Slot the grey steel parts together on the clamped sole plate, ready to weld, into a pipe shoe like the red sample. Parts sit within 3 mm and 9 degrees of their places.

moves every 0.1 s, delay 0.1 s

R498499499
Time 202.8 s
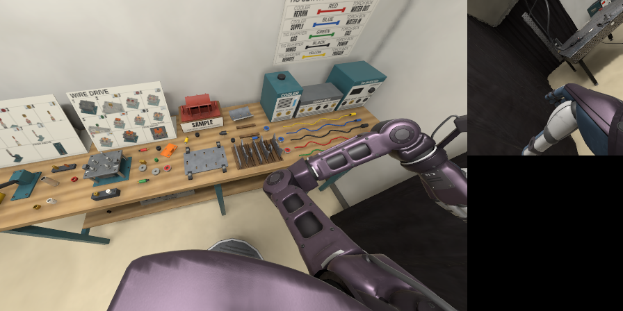C556 R622571275597516483480521404081t513490603i518589604m503590605r489590602l476588586e530597289 E511556

B499499504
B498498514
B496496527
B494493540
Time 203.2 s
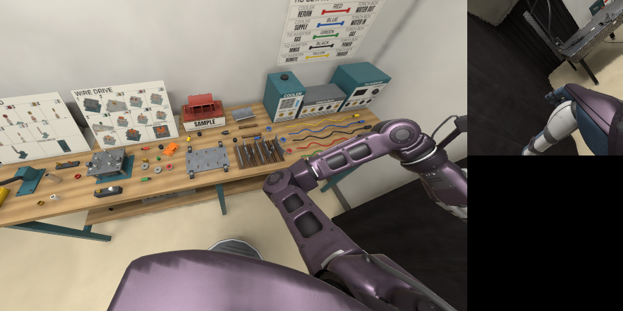C556 R622571275597516483480521404081t513490603i518589604m503590605r489590602l476588586e531597289 E511556

B492491551
B490489560
B489488568
B489487573
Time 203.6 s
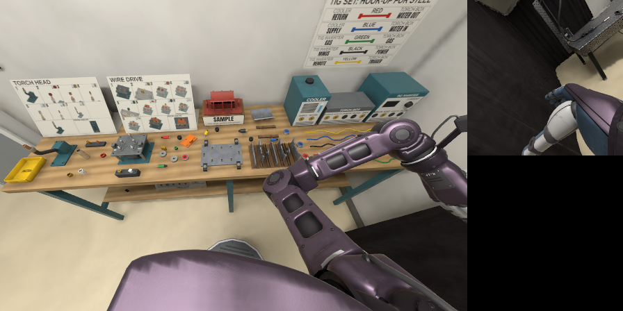C556 R622571275597516483480521404081t513490603i518589604m503590605r489590602l476588586e532597289 E511556

B489487574
B489487572
R499500500 B489487569
B490489563
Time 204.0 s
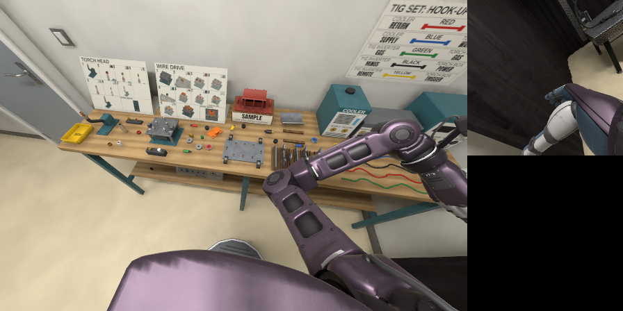C556 R622571275597516483480521404081t513490603i518589604m503590605r489590602l476588586e532597289 E511556

B491491555
R498499500 B493492543
B495494532
B497497518
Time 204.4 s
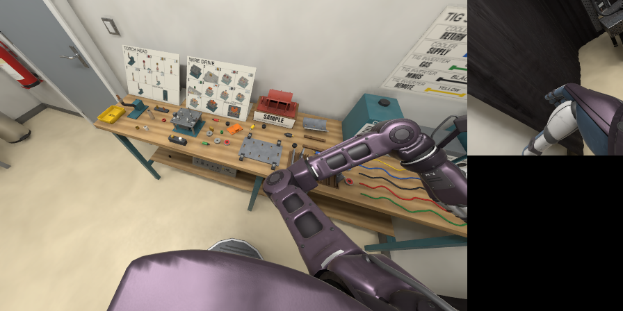C556 R622571275597516483480521404081t513490603i518589604m503590605r489590602l476588586e531597289 E511556

hold
hold
hold
hold
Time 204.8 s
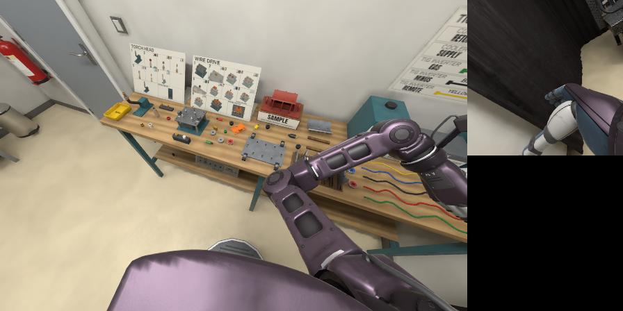C556 R622571275597516483480521404081t513490603i518589604m503590605r489590602l476588586e530597289 E511556

hold
R499501499
R498506499e500507500
R498514500e500516500
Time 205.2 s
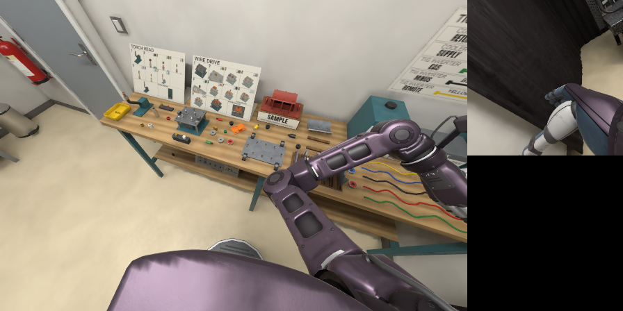C556 R622571275597516483480521404081t513490603i518589604m503590605r489590602l476588586e530597289 E511556

R498522500e500522500
R499525500e499524499
R499526499e499524498
R499522499e500522499
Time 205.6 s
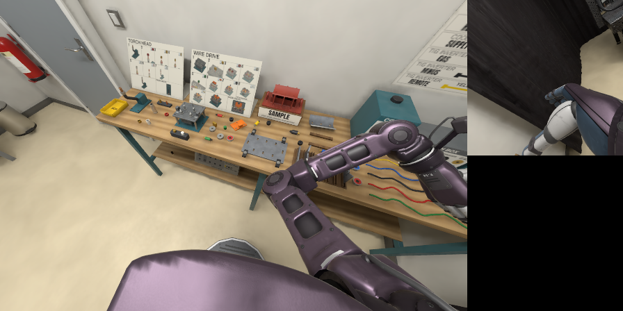C556 R622572275597516483480521404081t513490603i518589604m503590605r489590602l476588586e530596289 E511556

R498517499e501520501
R498509500e501514503
hold
hold
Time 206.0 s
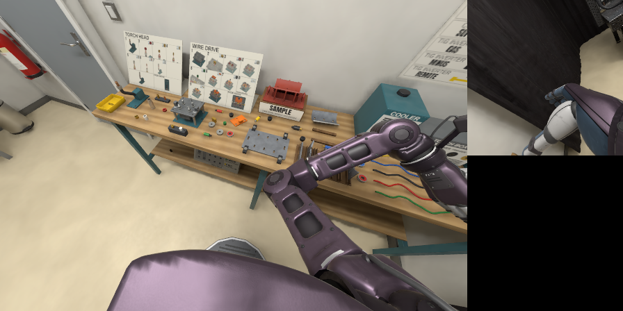C556 R622571275597516483480521404081t513490603i518589604m503590605r489590602l476588586e530597289 E511556

hold
hold
hold
E490498
E464493
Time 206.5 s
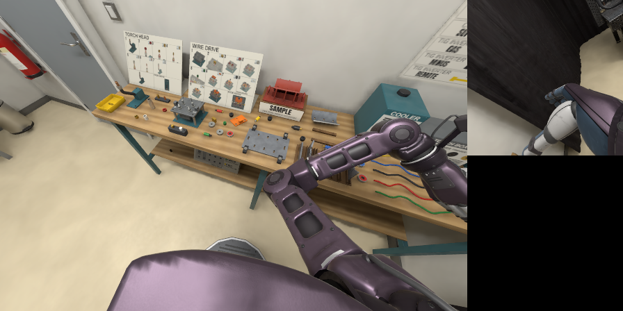C556 R622571275597516483480521404081t513490603i518589604m503590605r489590602l476588586e530597290 E511556

E433487
E408482
R499500499 E402481
E417484
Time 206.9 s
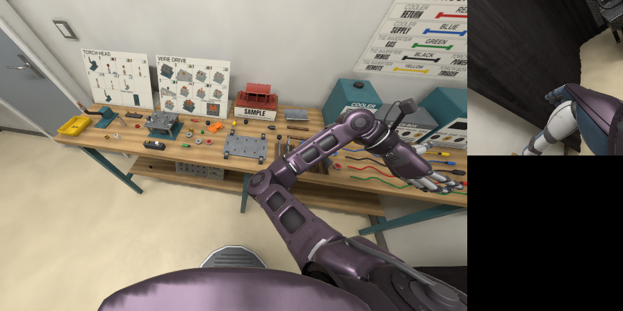C553 R609572302599516506503521402081t513490603i518589604m503590605r489590602l476588586e516598295 E498553

E449490
hold
hold
hold
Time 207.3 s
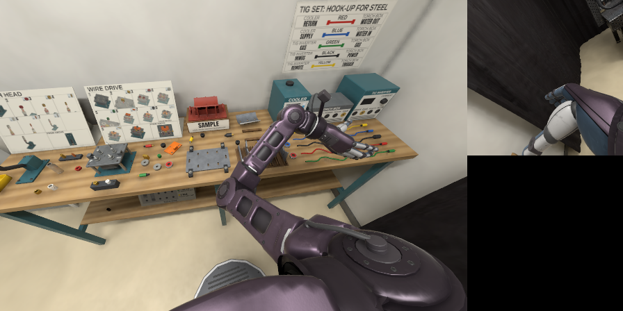C550 R585573329593516534530521407081t513490603i518589604m503590605r489590602l476588586e498599297 E481550

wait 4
Rr500498500
Ri501500500m501500500r500479500l501492504
Ri502500500r501454487l503466504
Rm502500500r502451465l506448486
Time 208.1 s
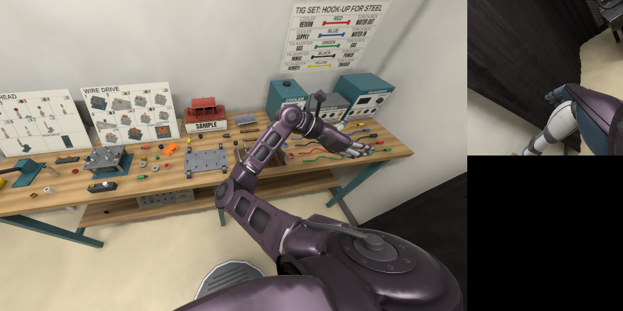C550 R584573330593516534531521407081t513490603i518589604m504590605r489583603l477586587e497599297 E481550

Rr502469455l505458464
Rr501491470l503480464
Rr500499487
Rl500500494
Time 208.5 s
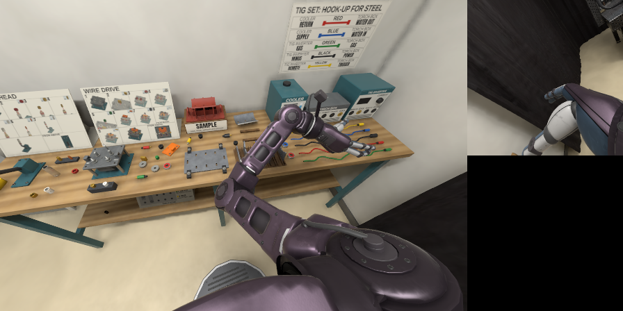C550 R584573330593516534531521407081t513490603i520589604m505590605r491534559l482532559e497599297 E481550

R499499499499500499500t500506501i500492501m500493500r500499498l500501496
R501497499497498495500t500512501i500485501m500488500e509511495
R503495500493496490500t500514501i500487501m500488500e520522490
R506492501488494484500t500512500i500489500m500488500e533533483
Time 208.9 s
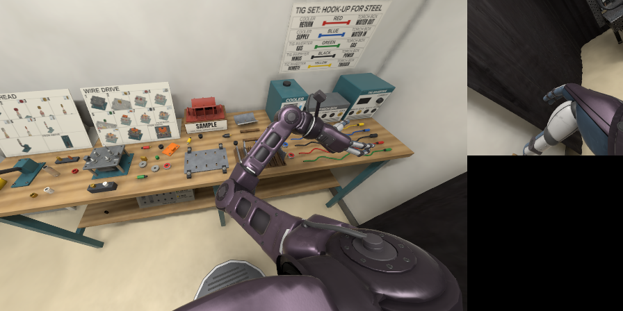C550 R584572330593514535532518407073t513496604i520580606m505583605r491533556l482533551e499601296 E481550

R506490503484492479500t500512500i500489500m500488500e547540475
R503490506481490474500t500513500i500490500m500488500e559541467
R498491510477488471500t500512500i500489500m500488500e556534462
R492494513475487471500t500511500i500488500m500488500e548525461
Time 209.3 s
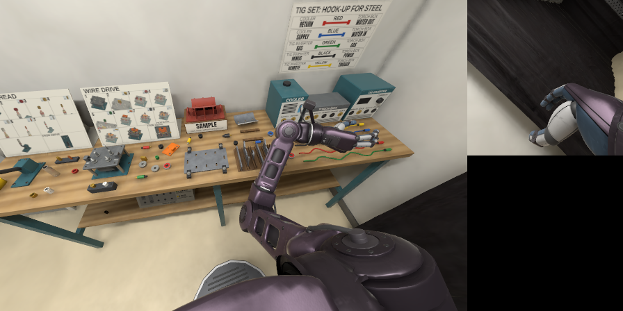C550 R586568332590496544543486411043t513511605i520566606m505568605r491533556l482533550e517616286 E481550

R486498515474486472500t500510500i500494500m500492500e544519460
R482505517473485473500t500503500i500495500m500494500e553513459
R478511518473485473500t500504500e557507460
R475519517472485474500t501510497i499492498m500494498r500501499l500500499e548502461
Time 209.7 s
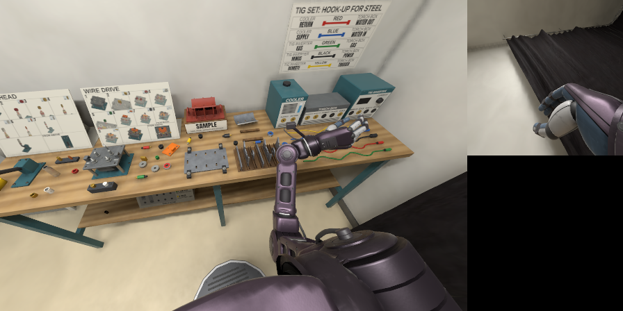C550 R581567340574484565543437435020t513523605i520556606m505556605r491533556l482533550e538625269 E481550

R472526515472485475500t500501499i500498499m500499499r500501500l501500500e538498462
R469533512472485475500t500499500i500501500
R470538508473485477500i501503501m500502501
R473539505475487480500
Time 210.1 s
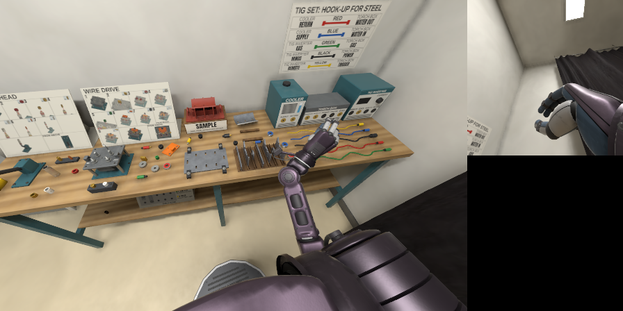C550 R569578347553492584523405477014t513526604i519552605m505553604r491534555l482533550e555625253 E481550

R477535502478489483500
R483526500484491488500
R488518499490494492500
R494509500495497496500
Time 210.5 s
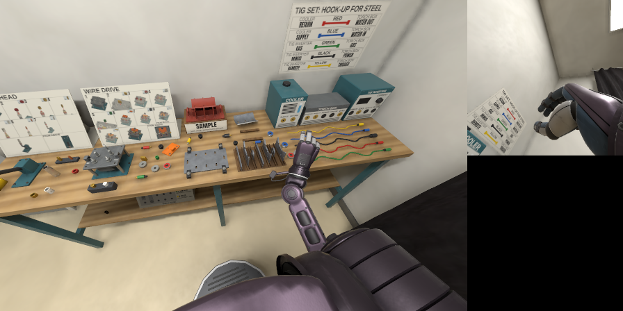C550 R559594349538509592499401510016t513525604i520553606m505554605r491534556l483533550e562622242 E481550

hold
hold
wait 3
R498499500
hold
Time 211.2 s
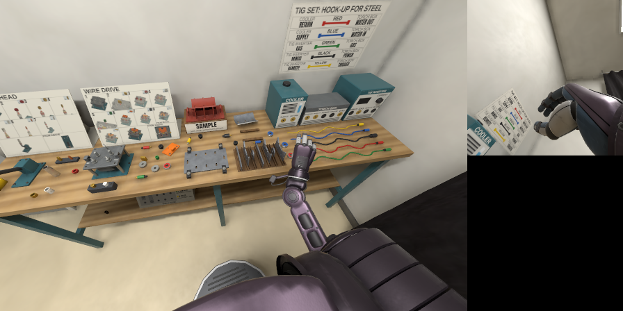C550 R558596349536512592496401515016t513525604i520553606m505554605r491534556l483533550e563621241 E481550

R498499500
hold
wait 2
R497500501
R491500506499497497500
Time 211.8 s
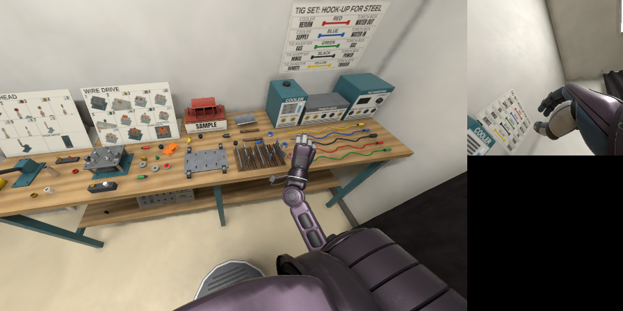C550 R557596349536512592496401515016t513525604i520553606m505554605r491534556l483533550e563621241 E481550

R481501514497492493500
R469503522494487488500e505499519
R458506528492483483500e503500524
R448509530491479477500e503498530
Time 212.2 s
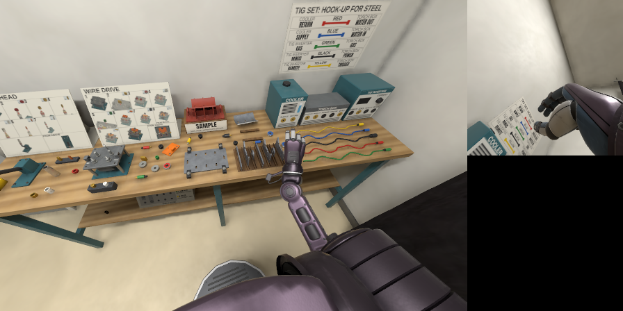C550 R547597356525514596481404519016t513525604i520553606m505554605r491534556l483533550e564621246 E481550

R444513530490477472500e505495535
R443518528490475469500e506492538
R448522523489474466500e507490540
R456526518488475464500e508487540
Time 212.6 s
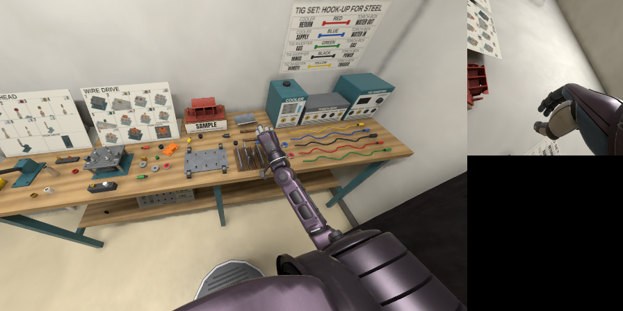C550 R524603369500523597438423518016t513525604i520553606m505554605r491534556l483533550e565620260 E481550

R466528513489476464500e508484538
R478528509490478465500e508482535
R490526506490481467500e507482531
R500522504491484471500e506483527
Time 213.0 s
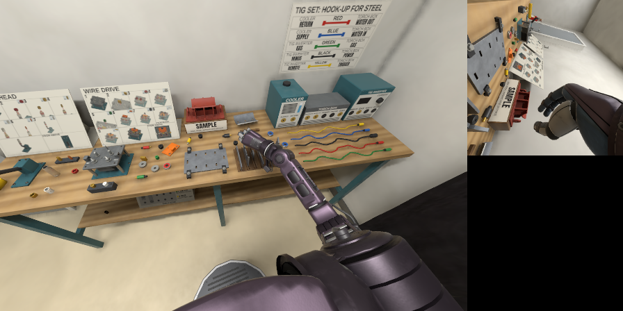C550 R511616374486542590406467501016t513525604i520553606m505554605r491534556l483533550e568614276 E481550

R505517502492487476500e505485522
R507512500493491482500e504488516
R505507500495494488500e503491510
R502503499
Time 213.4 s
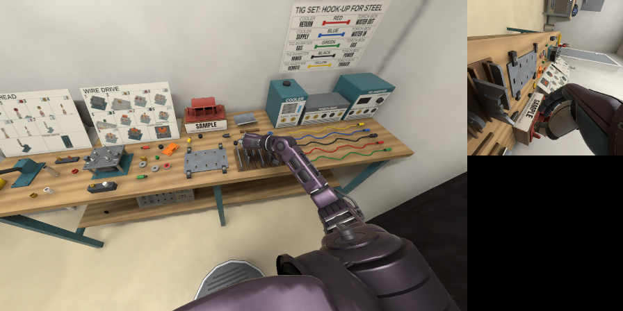C550 R514623375487556582401497486016t513525604i520553606m505554605r491534556l483533550e570608285 E481550

R500500499499499498500
hold
hold
hold
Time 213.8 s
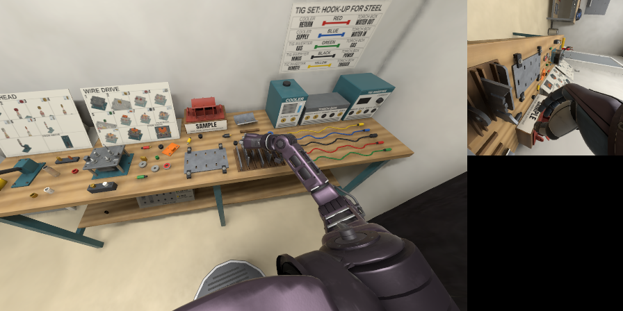C550 R514624375487558581401500485016t513525604i520553606m505554605r491534556l483533550e570607286 E481550

R501506500
R502513501
R501520501500501499500
R500523500
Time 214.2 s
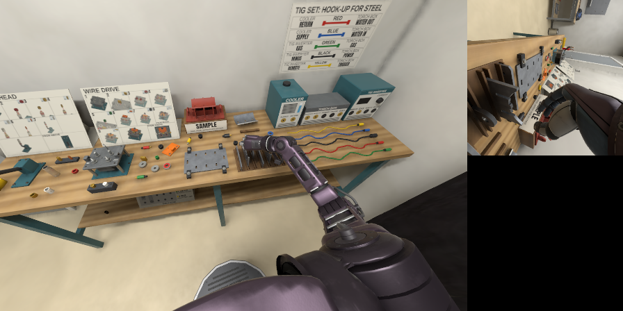C550 R515627376488558581401500485016t513525604i520553606m505554605r491534556l483533550e570607286 E481550

R499525499
R499525499
R499524499
R499524499
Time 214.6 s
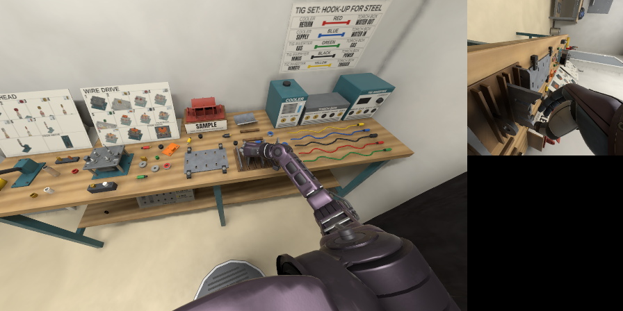C550 R515638376488558581401501485016t513525604i520553606m505554605r491534556l483533550e567610284 E481550

R499520499
R499515499
R499508499
hold
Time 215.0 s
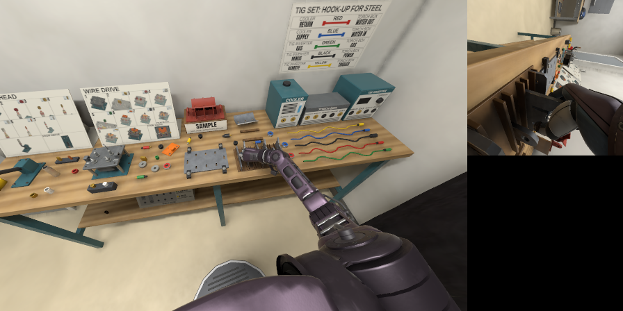C550 R515646376488558581401501485016t513525604i520553606m505554605r491534556l483533550e565612283 E481550

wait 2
Rt500504500i500494500m500495500
hold
Rt500504500i500494500m500495500
Rt500504500i500498499m500495500
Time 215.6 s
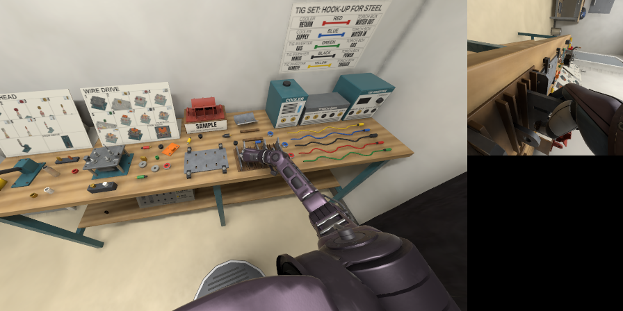C550 R515646376489558581401501485010t513527604i520550606m505550605r491534556l483533550e564612283 E481550

Rt500504500m500495500
Rt500504500m500494499
Rt500501500i499498500m500498499
Rt500507497i499495499m499496497r500500499l500500499
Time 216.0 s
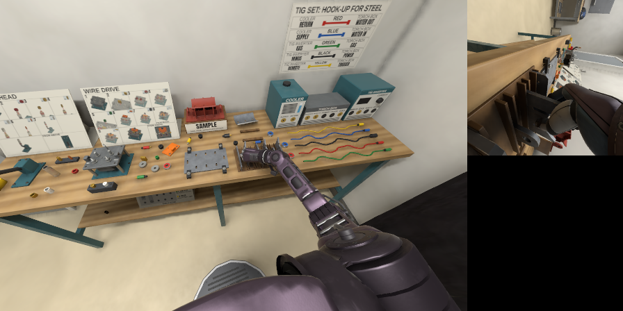C550 R515646376489558581401501485004t513531605i520548605m506546606r491534556l483533550e564612284 E481550

Rt501512495i498493498m499494496r500500497l500500498
R500500500t501513494m499493496
Ri499493498l501500498
Rt501512496r500500498l501500498
Ri499493497r500500498
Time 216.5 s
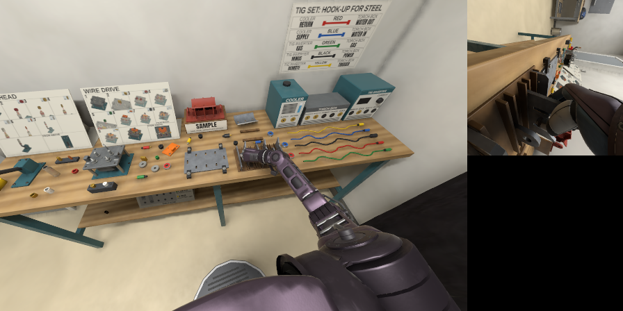C550 R515646376489558581401501485001t513532603i520547606m505546605r492534553l483533548e564612284 E481550

Rm500493497r500500498l500500498
hold
R499495499r500500498l500500498
R499486499
R492477499501499499500
